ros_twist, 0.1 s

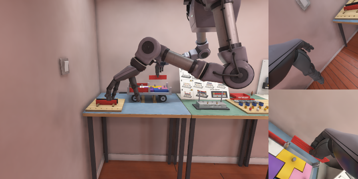R 298 -546 182, -4 -8 -100, 23 -97 7, 0, tips 15 39 124, 21 54 126, 5 54 125, -12 43 56, -28 41 51. L 340 301 222, -1 9 -100, -100 4 2, 96, tips 15 12 123, 26 -105 124, 5 -106 125, -16 -106 122, -40 -102 103. Base. Camera 144 892 415, 25 -94 -24, -97 -25 0

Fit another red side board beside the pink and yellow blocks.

right_twist: {linear: {x: -0.010, y: -0.003, z: -0.050}, angular: {x: 0.00, y: 0.00, z: 0.00}}
right_gripper: {position: 0.000}
right_thumb: {thumb_x: 0.000, thumb_y: 0.000, thumb_z: 0.000}
right_index: {index_x: 0.000, index_y: 0.000, index_z: 0.000}
right_middle: {middle_x: 0.000, middle_y: 0.000, middle_z: 0.000}
right_ring: {ring_x: 0.000, ring_y: 0.000, ring_z: 0.000}
right_little: {little_x: 0.000, little_y: 0.000, little_z: 0.000}
left_twist: {linear: {x: 0.000, y: 0.000, z: 0.000}, angular: {x: 0.00, y: 0.00, z: 0.00}}
left_gripper: {position: 0.096}
left_thumb: {thumb_x: 0.000, thumb_y: 0.000, thumb_z: 0.000}
left_index: {index_x: 0.000, index_y: 0.000, index_z: 0.000}
left_middle: {middle_x: 0.000, middle_y: 0.000, middle_z: 0.000}
left_ring: {ring_x: 0.000, ring_y: 0.000, ring_z: 0.000}
left_little: {little_x: 0.000, little_y: 0.000, little_z: 0.000}
cmd_vel: {linear: {x: 0.000, y: 0.000}, angular: {z: 0.00}}
